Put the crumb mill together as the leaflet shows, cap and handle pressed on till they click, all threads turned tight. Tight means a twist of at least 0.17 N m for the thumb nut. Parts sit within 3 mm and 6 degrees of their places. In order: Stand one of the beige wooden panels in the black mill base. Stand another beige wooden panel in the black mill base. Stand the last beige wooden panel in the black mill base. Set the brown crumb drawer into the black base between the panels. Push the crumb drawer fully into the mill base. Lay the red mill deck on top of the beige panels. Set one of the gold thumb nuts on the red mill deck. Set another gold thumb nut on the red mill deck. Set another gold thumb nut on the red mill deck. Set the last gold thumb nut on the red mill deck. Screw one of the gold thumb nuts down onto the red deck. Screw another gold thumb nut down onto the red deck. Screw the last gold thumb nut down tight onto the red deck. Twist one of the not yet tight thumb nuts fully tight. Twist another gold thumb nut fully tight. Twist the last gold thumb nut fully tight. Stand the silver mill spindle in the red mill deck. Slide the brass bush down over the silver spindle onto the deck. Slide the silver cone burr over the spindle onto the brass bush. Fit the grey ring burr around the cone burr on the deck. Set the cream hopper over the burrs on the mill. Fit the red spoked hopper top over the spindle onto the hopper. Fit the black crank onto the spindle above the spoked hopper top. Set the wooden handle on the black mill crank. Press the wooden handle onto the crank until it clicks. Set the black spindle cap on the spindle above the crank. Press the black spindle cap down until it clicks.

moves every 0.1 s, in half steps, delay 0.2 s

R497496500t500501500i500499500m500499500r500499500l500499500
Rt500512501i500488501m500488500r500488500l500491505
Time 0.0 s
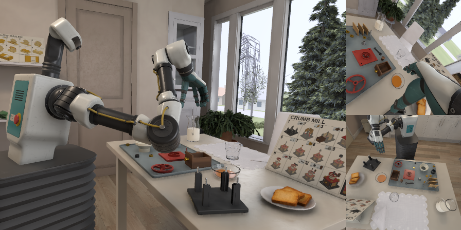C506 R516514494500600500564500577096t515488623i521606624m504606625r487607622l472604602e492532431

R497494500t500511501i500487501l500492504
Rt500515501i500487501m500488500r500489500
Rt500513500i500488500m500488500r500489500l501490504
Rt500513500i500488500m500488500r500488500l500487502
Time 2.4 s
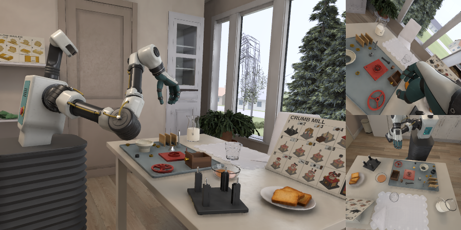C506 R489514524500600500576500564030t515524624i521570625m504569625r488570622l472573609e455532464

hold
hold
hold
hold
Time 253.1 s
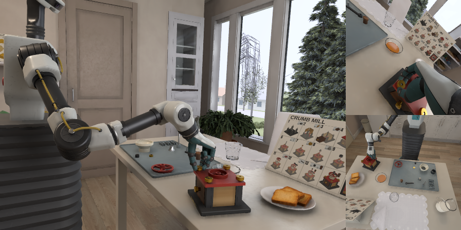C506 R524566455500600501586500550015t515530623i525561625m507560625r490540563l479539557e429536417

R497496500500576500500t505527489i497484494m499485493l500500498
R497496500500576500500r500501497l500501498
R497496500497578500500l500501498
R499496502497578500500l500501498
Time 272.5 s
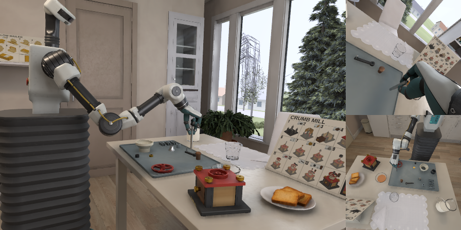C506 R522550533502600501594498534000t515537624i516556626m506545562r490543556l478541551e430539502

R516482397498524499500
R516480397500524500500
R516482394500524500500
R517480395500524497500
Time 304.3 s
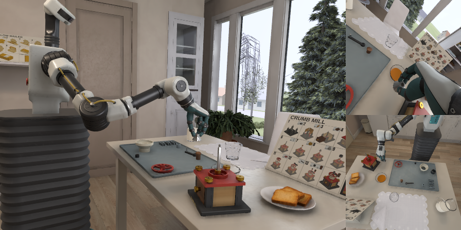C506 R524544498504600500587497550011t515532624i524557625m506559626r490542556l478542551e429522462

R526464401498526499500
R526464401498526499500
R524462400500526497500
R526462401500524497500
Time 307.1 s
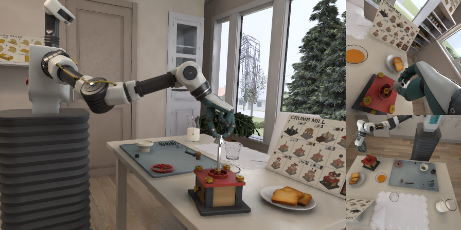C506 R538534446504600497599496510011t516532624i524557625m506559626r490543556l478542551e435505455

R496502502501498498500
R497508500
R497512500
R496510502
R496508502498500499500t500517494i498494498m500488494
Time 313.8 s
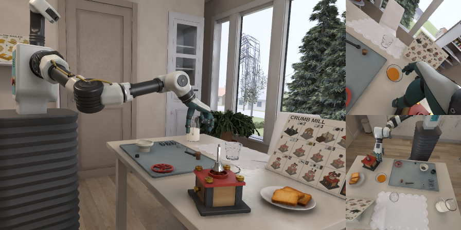C506 R524540496502600504588496547082t515498625i524595626m507595625r490540566l478539559e427506454

R442520596505474506500
R443520595504474505500
R443520595504476505500
R443522595504476505500
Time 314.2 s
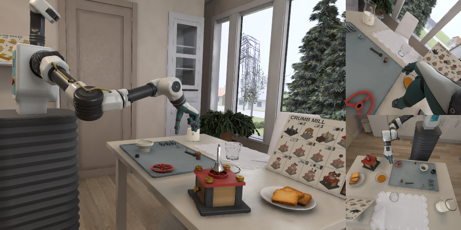C506 R512545516498600507578497563082t515498625i524595626m507596625r490540566l478539559e425514458

R443520595504474505500
R443520595504474505500
R442520596505474506500
R444520597504474505500
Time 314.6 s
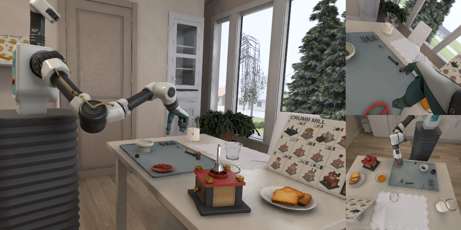C506 R500550536493599509565498576082t515498625i524595626m507596625r490540566l478539559e424527472

R443520595503474507500
R443522595503476507500
R443520595503476507500
R443520595501474506500
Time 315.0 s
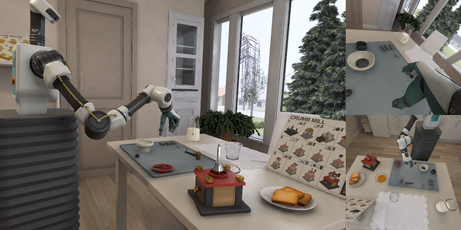C506 R488555557487599510549498587082t515498625i524595626m507596625r490540566l478539559e421538491

R443520595501474506500
R442522596501474506500
R442520596501476506500
R442520596501476506500
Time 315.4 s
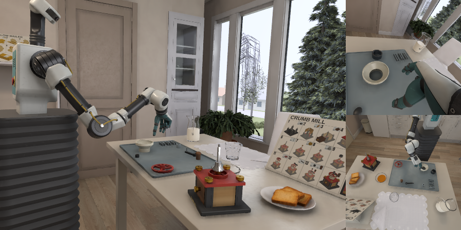C506 R476560577481598508533499595082t515498625i524595626m507596625r490540566l478539559e416544513

R442520596501474506500
R444520597501474506500
R444522597501474506500
R443522595501476506500
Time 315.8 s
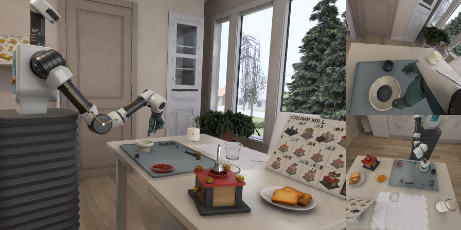C506 R464565597475597504515499599082t515498625i524595626m507596625r490540566l478539559e410542533

R446520587499478504500
R459526566499482504500
R473532542500488503500
R487524518
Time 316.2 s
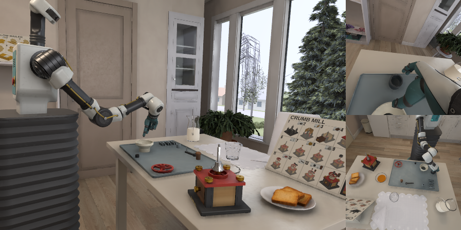C506 R453571617470596499496500600082t515498625i524595626m507596625r490540566l478539559e406535549

hold
hold
R497496500
R497500500t500504500i500496500m500495500
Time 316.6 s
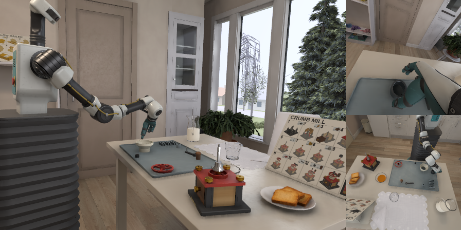C506 R450576622469595497491500600082t515498625i524595626m507596625r490540566l478539559e406532552

R497510500
R498522499t500504500i500496500m500495500
R498530499t500504500i500496500m500495500
R498532499498500499500t500504500i500495500m500495500
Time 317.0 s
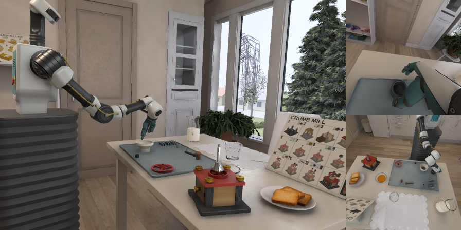C506 R450577622469595498491500600076t515501625i524592626m507592625r490540566l478539559e406533552

R498526499t500504500m500495500
R497514500t500504500i500495500m500495500
R497504500t500504500i500495500m500495500
Rt500504500i500495500m500495500
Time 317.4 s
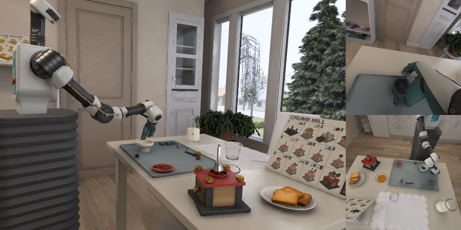C506 R450584622469595497491500600066t515505625i524587625m506587625r490540566l478539559e406532552

Rt500504500i500495500m500495500
Rt500504500i500495500m500495500
Rt500504500i500495500m500495500
Rt500504500i500495500m499500500
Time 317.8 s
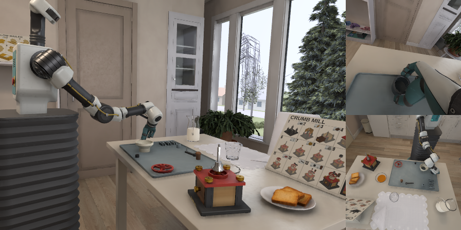C506 R450584622469595497491500600056t515510625i524582625m506581625r490540566l478539559e406532552

Rt499500500i500499500m500499500
Rt500511499i499496499m500495499r500500499l501500499
Rt501522497i499490499m500489498r500500497l501500497
Rt502530494i499486497m500486496
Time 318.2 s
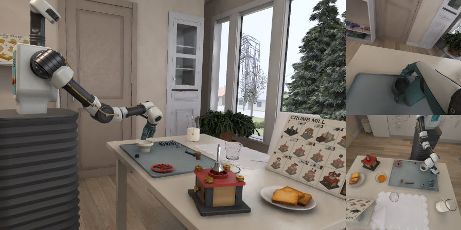C506 R450584622469595497491500600052t515511625i524578626m506579625r490540566l478539559e406532552

Rr500500497
Rt503530493i499484497m500484496r500500497l500500498
R500498500l500500498
Rr500500497l501501498
Rm499485496r500500497l501501498
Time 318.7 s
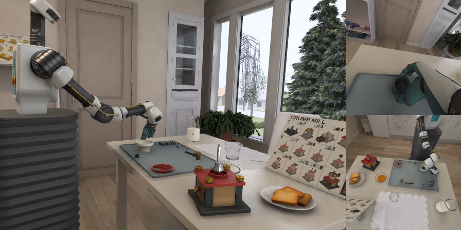C506 R450585622469595497491500600048t515514624i524577625m507577625r490540562l479539556e406532552

hold
Rr500501497l500500498
hold
R497488500
R497470500r499501499l500501499
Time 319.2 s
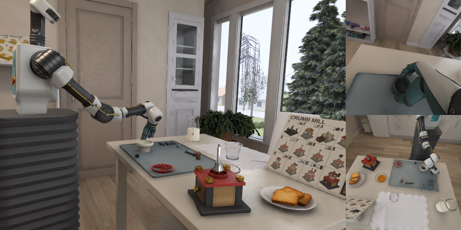C506 R450585622469595497491500600048t516513624i525577625m506577625r491540559l479540553e407532552

R497456500
R497452500
R497462500i498484497r500501499l500501499
hold
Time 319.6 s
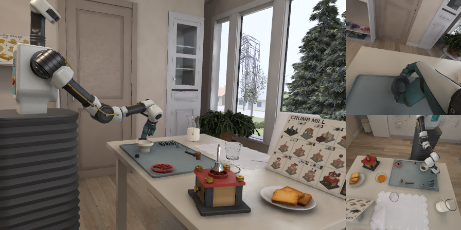C506 R450580622470595497491500600048t516513624i524577625m506577625r490541557l479541552e406532552

hold
hold
R498494499
hold
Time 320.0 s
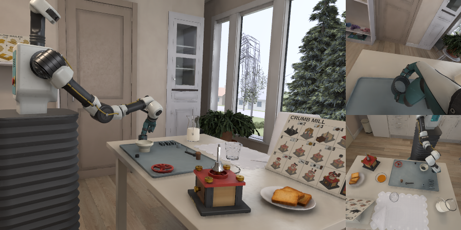C506 R450576622469595497491500600048t516513624i524577625m506577625r490542556l478542551e406532553

hold
R503468492500504500500
R512442479497510500500
R527442455496522499500
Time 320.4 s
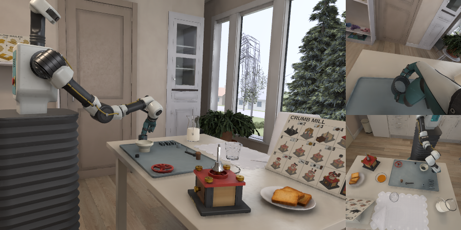C506 R450576622469595497491500600048t516513624i524577625m506577625r490542556l478542551e406532552

R540462433493532500500
R548474421492536501500
R551474421492538501500
R549476422492538501500
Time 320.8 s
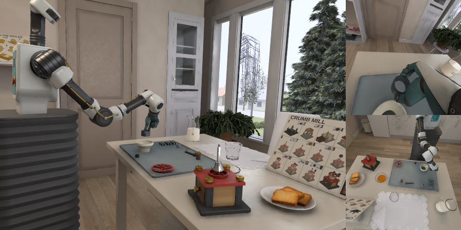C506 R457566611469595499509504599048t516513624i524577625m506577625r490542556l478542551e407536547

R549478422490538503500
R549478422490536503500
R548478421493536503500
R549476420494538501500
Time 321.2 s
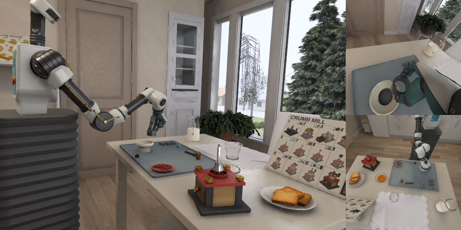C506 R467562597468595502533509594048t516513624i524577625m506577625r490542556l478542551e411540535

R547476418494538501500
R546476417494538501500
R545476419494536501500
R546476417493538500500
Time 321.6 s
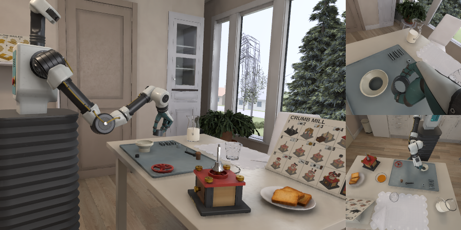C506 R479558578468594507560514579048t516513624i524577625m506577625r490542556l478542551e417541521

R544476416493538500500
R541478417496538499500
R542478415496538499500
R542476415494538498500
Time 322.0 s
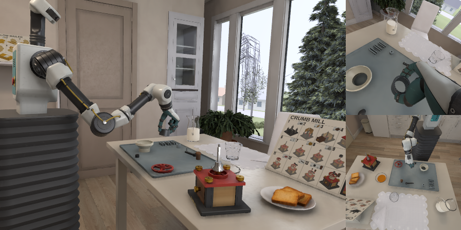C506 R489554560470595512579518558048t516513624i524577625m506577625r490542556l478542551e422540506

R542474415494538498500
R541476417497538498500
R540478415497538498500
R539476413497538498500
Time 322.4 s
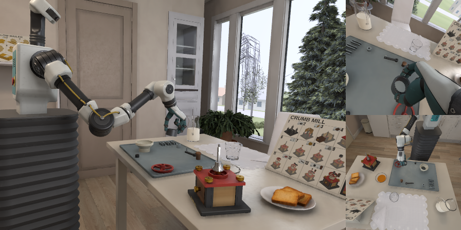C506 R499550542475595517592518533048t516513624i524577625m506577625r490542556l478542551e425535491

R538476412497538498500
R536476413498538496500
R535476412498538496500
R534474414498536496500
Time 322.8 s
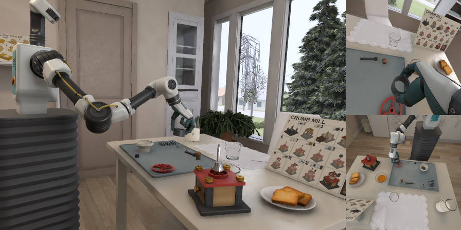C506 R508546524482596521598517506048t516513624i524577625m506577625r490542556l478542551e427528477

R535474412496538495500
R533476411496538495500
R533476411498538496500
R531474410499538494500
